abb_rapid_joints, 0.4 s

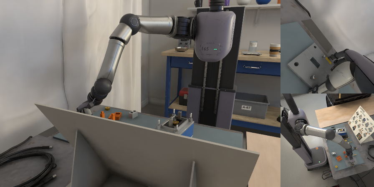R joints 100 35 9 72 89 43 -48, 488 -449 748, 0 -1 -100, 4 -100 1, 61, tips 13 -11 103, 13 89 104, 5 37 62, -8 34 55. Torso joints 776. Base. Camera 1101 138 1146, -85 -43 -31, -45 89 0
MoveAbsJ [100.5,34.9,8.8,71.5,88.5,43.1,-47.8], vmax, fine, tool0;
g_MoveTo 61.4;
Set_thumb [12.7,-10.9,103.0];
Set_index [12.8,89.1,103.7];
Set_middle [5.3,37.1,62.1];
Set_ring [-8.2,33.7,55.4];
Set_torso [776.0];
Set_base [0.0,0.0,0.0];

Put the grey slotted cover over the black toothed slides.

MoveAbsJ [99.7,34.8,9.0,70.9,88.6,42.8,-47.6], vmax, fine, tool0;
g_MoveTo 51.4;
Set_thumb [12.6,-3.3,104.4];
Set_index [12.8,81.5,105.1];
Set_middle [5.4,37.1,61.3];
Set_ring [-8.2,33.7,55.3];
Set_base [-0.1,0.1,0.0];
